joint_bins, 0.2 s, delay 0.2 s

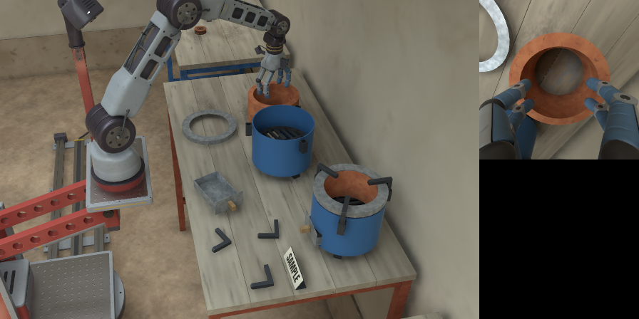R joints -21 33 84 0 62 -13, 879 218 128, 0 0 -100, 83 56 0, 86, tips 18 -51 146, 18 51 147, -18 51 146, -18 -51 146. Torso joints 358. Base. Camera 415 -1476 1205, 15 76 -63, 98 -20 -1

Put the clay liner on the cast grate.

128 133 132 128 118 128 174 128 128 128 128 128 128 128 128 128 128 128 128 128 128 128 128
